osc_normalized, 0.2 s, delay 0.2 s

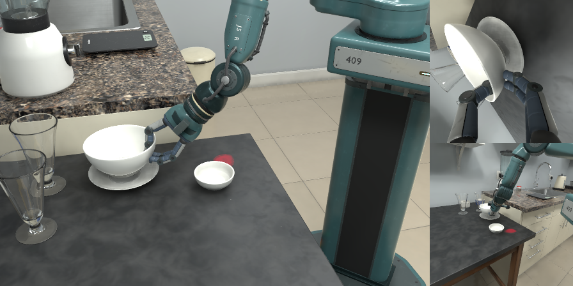R 464 -344 73, 39 -59 -71, -17 71 -68, 3, tips 0 -8 121, 10 8 122, -10 10 123. Camera 1064 180 565, -73 -45 -51, -53 85 0

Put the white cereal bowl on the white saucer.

[0.003, 0.000, -0.031, -0.003, 0.010, 0.000, 1.00, 0.000, 0.000, 0.000, 0.000, 0.000, 0.000, 0.000, 0.000, 0.000]
